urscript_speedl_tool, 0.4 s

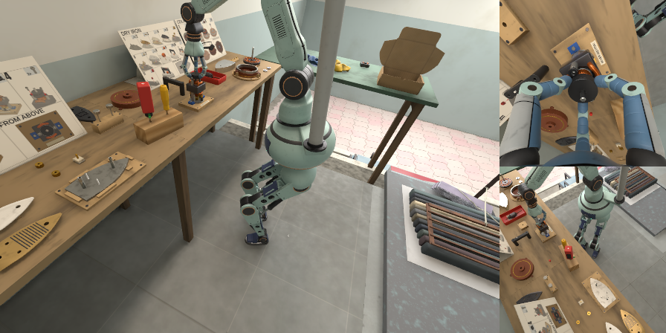R -218 438 1141, 0 100 0, 8 0 -100, 40, tips 0 -27 146, 24 14 146, -24 14 146. Base. Camera 1412, 7 66 75, 99 -10 0

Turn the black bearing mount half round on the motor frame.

speedl(in_tool([0.000, 0.000, 0.011, 0.00, 0.00, 0.00]), a=5)
rq_move(210)
set_thumb([0.000, -0.003, 0.001])
set_index([0.008, 0.002, 0.005])
set_middle([-0.007, 0.005, 0.005])
set_base([0.000, 0.000, 0.000])
